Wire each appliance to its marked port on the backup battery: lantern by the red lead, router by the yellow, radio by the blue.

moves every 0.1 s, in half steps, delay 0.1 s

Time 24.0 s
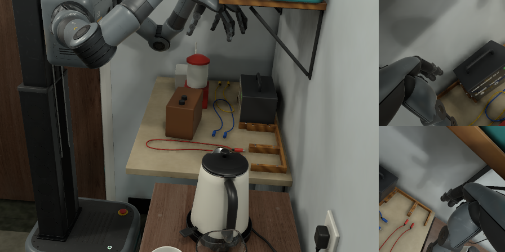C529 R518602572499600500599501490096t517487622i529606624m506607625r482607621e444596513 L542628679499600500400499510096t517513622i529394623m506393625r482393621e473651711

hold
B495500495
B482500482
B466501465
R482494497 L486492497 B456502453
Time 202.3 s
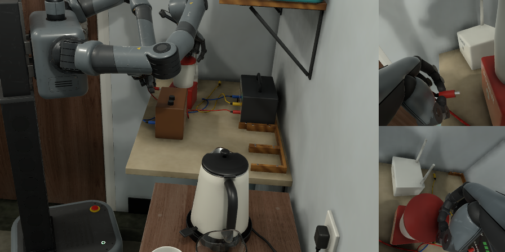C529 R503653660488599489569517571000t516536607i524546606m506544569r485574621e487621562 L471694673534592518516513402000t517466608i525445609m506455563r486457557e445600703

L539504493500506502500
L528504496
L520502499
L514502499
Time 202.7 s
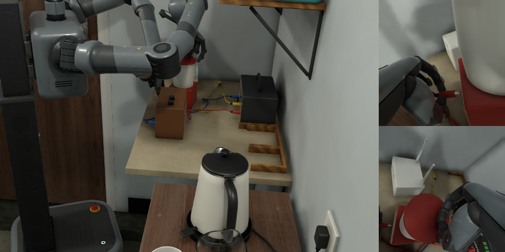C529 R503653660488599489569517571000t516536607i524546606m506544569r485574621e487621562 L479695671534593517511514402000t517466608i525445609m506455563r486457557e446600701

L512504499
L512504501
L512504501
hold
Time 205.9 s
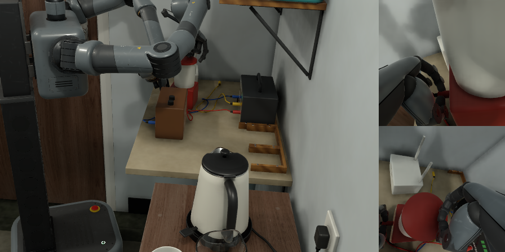C529 R507653659486598486569520570000t516538607i524548607m506544569r485574621e487621562 L484695670534593517511514402000t516465607i525445608m506455563r486457557e447602699

R520488495 L520502495
R518484497 L518502495
R516488497 L520502495
R512492497 L518502495
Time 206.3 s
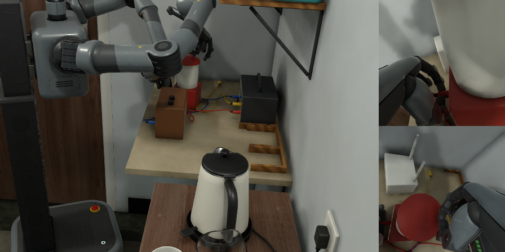C529 R510650658486598485569521570000t517539607i524549608m506544569r485574621e487620563 L487695669534593516511513402000t516465607i525445608m506455563r486457557e448602698

L514502497
R504500498
L504502498
hold
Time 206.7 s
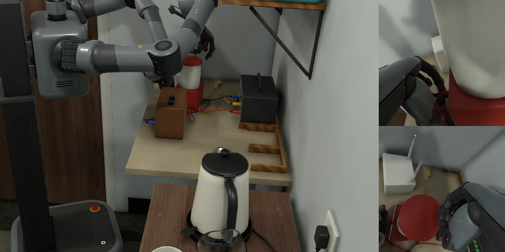C529 R511650658486598485569521570000t517539607i524550608m506544569r485574621e487619563 L489695669534593516511513402000t516466607i525445608m506455563r486457557e448603698

Lt507484492
hold
hold
Lt504491497i499511493
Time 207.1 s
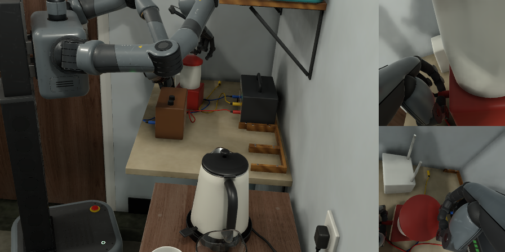C529 R511650658486598485569521570000t517539607i524550608m506544569r485574621e487619563 L489695668534593516511513401000t517466607i525445608m506455563r486457557e448603697

Lt500499500i500501500
Lt500501500i500499500
Lt500501500i500498500
Lt500501500i500498500
Lt500502500i500497500
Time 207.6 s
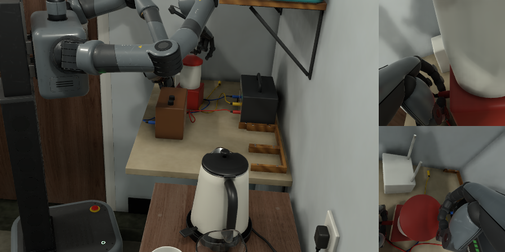C529 R511650658486598485569521570000t517539607i524550608m506544569r485574621e487619563 L489695668534593516511513401002t516468608i525443609m506455563r486457557e448603697

Lt501508501i501490500m500501504r500501503
Lt501509501m500501507r500501505
Lt501506500i500494500m500501509r500501505
Lt501500499m500500506r500501505
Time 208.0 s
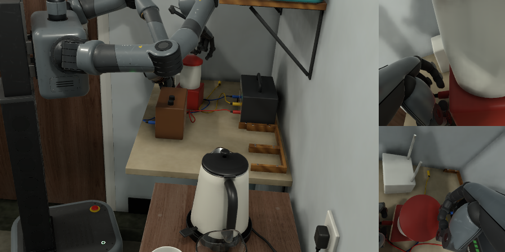C529 R511650658486598485569521570000t517539607i524550608m506544569r485574621e487619563 L489695668534593516511514402014t517476608i526434609m506456568r487458560e448603698

Lt500497499m500500505r500501505
Lr500501504
L498500500r500501503
Lt500499500
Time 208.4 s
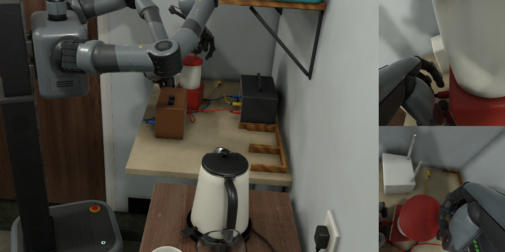C529 R511650658486598485569521570000t517539607i524550608m506544569r485574621e487619563 L489695668534593516511514402012t517474607i526434609m506457574r487459566e448603698

L496498502
L492492503
L488486503
L484478503
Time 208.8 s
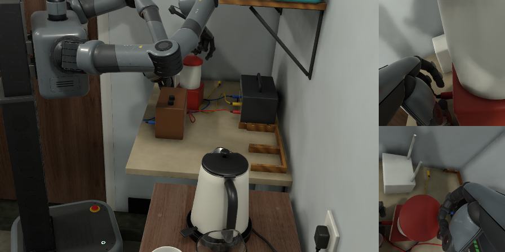C529 R512650658486598485569521570000t517539607i524550609m506544569r485574621e487619563 L488694669534593516511513401011t517473607i526434609m506457574r487460567e447602698

L482472505
L484470505
L488476503
L494488502
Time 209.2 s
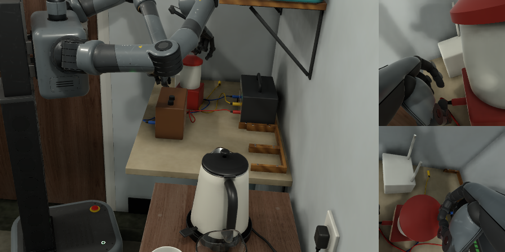C529 R511650658486598485569521570000t517540607i524550609m506544569r485574621e487619563 L484688670534593516511513401011t517473607i526434609m506457574r487460567e445598701

hold
hold
L483482483478498502500
L462468465458498503500
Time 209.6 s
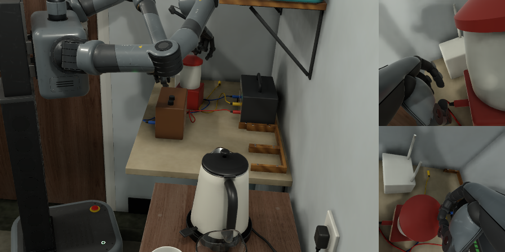C529 R512650658486598485569521570000t517540607i524550609m506544569r485574621e487619563 L483687669533593514511511401011t517473607i526434609m506457574r487460567e445597701

L453466450456500501500
L456472437460500497500
L468486421472502494500
L476500414485504491500
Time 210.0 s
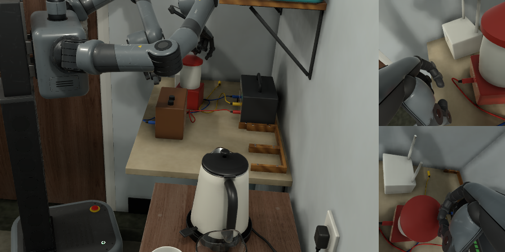C529 R511650658486598485569521570000t517540607i524551609m506544569r485574621e487619563 L474680656535592485511480403011t517473607i526434609m506457574r487460567e439594712

L480512410493504487500
L482522412497504486500
L480530416499504486500e527512410
R498498500 L484534421497504488500e521518411
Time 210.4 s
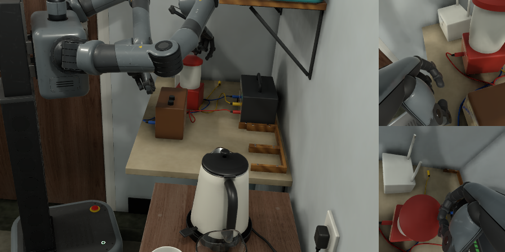C529 R512650658486598485569521570000t517540607i524551609m506544569r485574621e487619563 L470683636543588480506475403011t517473607i526434609m506457574r487460567e445595698

R497492492 L495540427495504488500
R495484480500502500500 L511540439495504490500
R494478451504516504500 L523530460497502492500
R489478429509534509500 L528518478496500494500
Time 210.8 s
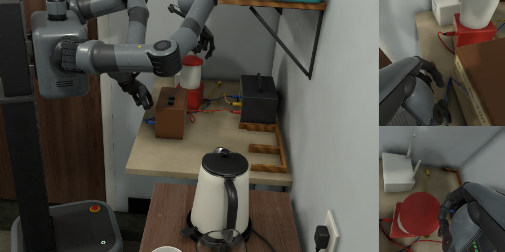C529 R511647654485598486570521568000t517540607i524551609m506544569r485574621e486619561 L471692621549584476501472404011t517473607i526434609m506457574r487460567e449601681

R487494427513550515500 L525508490
R489510437515562519500 L520504497
R490520449513566521500 L518500501
R489520457513564521500 L518500503
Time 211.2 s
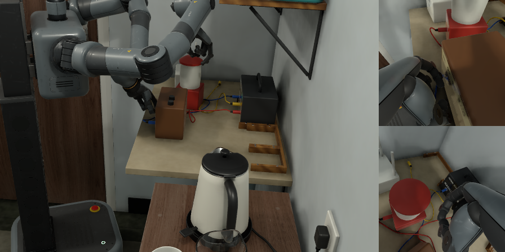C529 R508647640472596505590524537000t517540607i524551609m506544569r485574621e480618546 L476693619551582476501471404011t517473607i526434609m506457574r487460567e449603678

R489516461512564523500 L518500501
R489512463512564525500 L520500499
R489510465512564527500 L520500497
R488508469512564527500 L520500499i500500501
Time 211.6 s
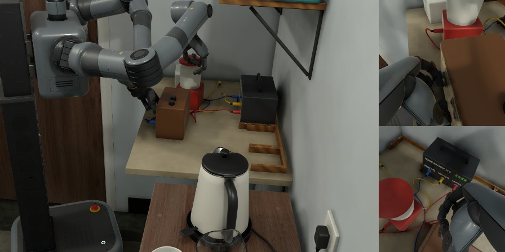C529 R505650632464588530592540494000t517540607i524551609m506544569r485574621e474618537 L480693619551582476501471404011t517473607i526434608m506457574r487460567e450604678

R488506471512564527500 L514500499
R486504473512564527500
R484504475512562527500 L486494499
R484502477512562529500 L468486504
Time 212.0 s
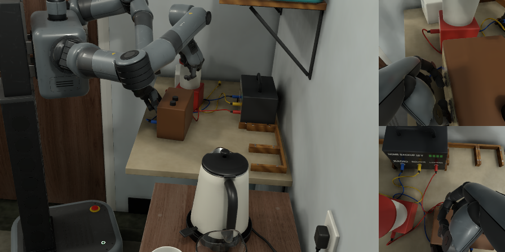C529 R502651627468577555569559458000t517540607i524551609m506544569r485574621e468617530 L482693619551582475501471404011t517473607i526434609m506457574r487460567e450604679

R482500479514562529500 L456464521502496502500
R481500481514562529500 L459442541502492504500
R481498483512562529500 L480432557500488504500
R481496485512562529500 L501432568500482504500
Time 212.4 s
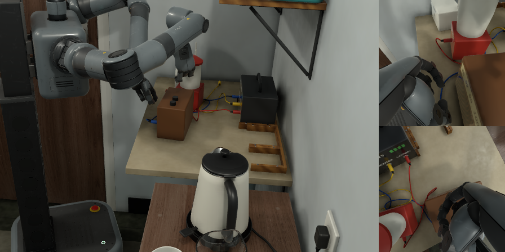C529 R498650622487564576524577440000t517540607i524551609m506544569r485574621e459614523 L473682627551583478506471404011t517473607i526434609m506457574r487460567e447596687

R481498485512562529500 L513436575502476502500
R481498485512562529500 L514442577502472500500
R479496486512562529500 L508450579502468496500
R479494488512562529500 L504458579503466492500
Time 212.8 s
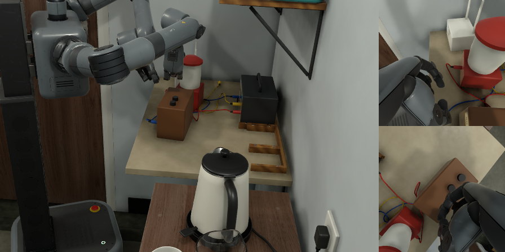C529 R495650619509557582483582445000t517540607i524551609m506544569r485574621e452610520 L476670642553584488523471407011t517473607i526434609m506457574r487460567e443591698

R481494489512560527500 L503470566505468492500
R483496491510552523500 L502480550504474494500
R490498493505530514500 L500488526502486496500
L499496508
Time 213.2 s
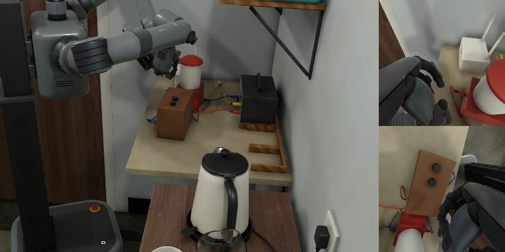C529 R492648617533554577449579466000t517540607i524551609m506544569r485574621e442604518 L476664656559581501541472413011t517473607i526434609m506457574r487460567e438588707

R502500500500500500500
hold
B499500499
L500500500 B493500491
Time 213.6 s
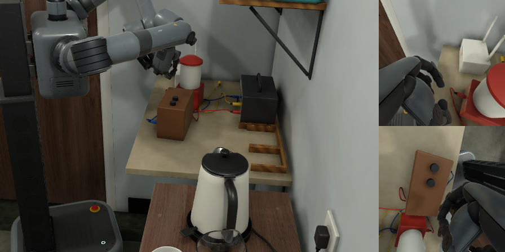C529 R492648617533554577448579467000t517540607i524551609m506544569r485574621e441603517 L476664656559581502541472413011t517473607i526434609m506457574r487460567e437587708

B483500475
R494498496 L496498496 B471501457
R491496491 B462502443
L491494491 B456503435
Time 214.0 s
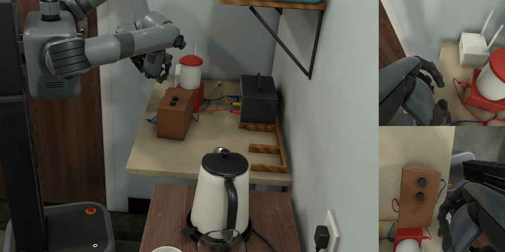C529 R483649605540555574445579471000t517540607i524551609m506544569r485574621e428603511 L471665645558581496533472410011t517473607i526434609m506457574r487460567e436587701

B454503434
B456503439
R502500504 B462502448
B470501460
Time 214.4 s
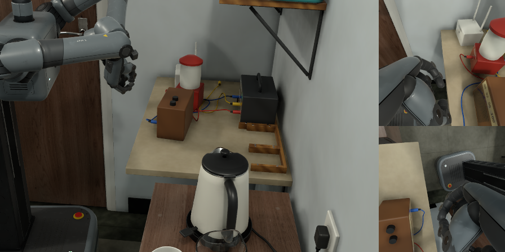C529 R456648578554554565441579483000t517540607i524551609m506544569r485574621e384603499 L452664620557581485515472405011t517473607i526434609m506457574r487460567e431587683

B481501475
R506502504 L506504502 B494501488
L508504505 B508500489
B521500475
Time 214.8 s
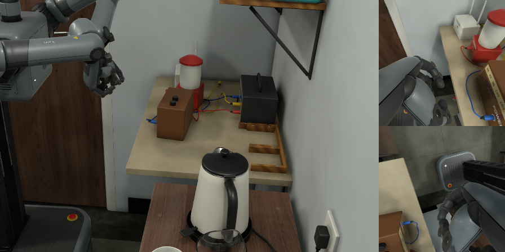C529 R446648571558554561440579487000t517540607i524551609m506544569r485574621e365603496 L445664613556580481508472404011t517473607i526434609m506457574r487460567e427587675

B532499455
R504502494 L504502494 B540498440
B545497433
R500502494 B547497433
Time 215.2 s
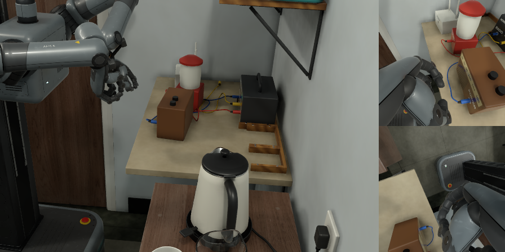C529 R455648557566554552439579495000t517540607i524551609m506544569r485574621e364603493 L460664598553581473495472404011t517473607i526434609m506457574r487460567e446587665

L500500500 B544497439
B537498449
B527499464
R494496504 B515499481
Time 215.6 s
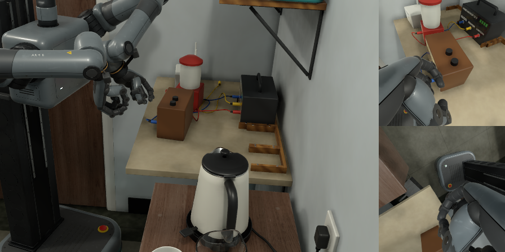C529 R461649536574555540439579506000t517540607i524551609m506544569r485574621e358603490 L473664576547581465479472406011t517473607i526434609m506457574r487460567e472587643

R496496506
L495496508
L498498506
hold
